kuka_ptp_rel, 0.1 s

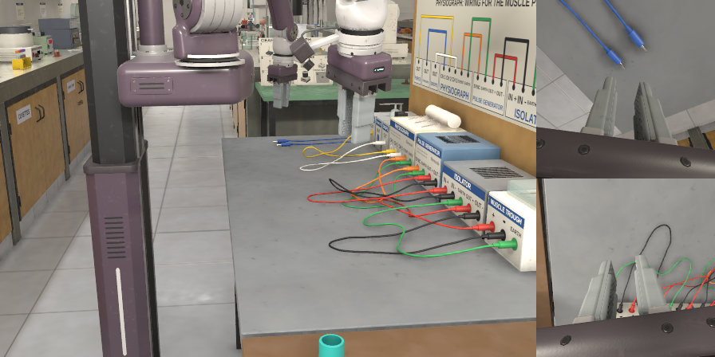R joints 56 17 32 96 10 45 -86, 273 -453 1033, 2 20 -98, -37 91 18, 24. L joints 58 46 19 88 -12 24 91, 278 566 915, -5 8 -100, -68 -73 -3, 23. Torso joints 799. Base. Camera 63 -1337 1217, 9 96 -28, 100 -9 -1

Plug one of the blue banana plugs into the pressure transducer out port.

R: PTP_REL {A1 0.90, A2 0.02, A3 -0.57, A4 -0.43, A5 -0.88, A6 1.30, A7 -0.72}
L: PTP_REL {A1 0.31, A2 2.93, A3 -0.70, A4 -3.71, A5 1.27, A6 2.52, A7 8.22}
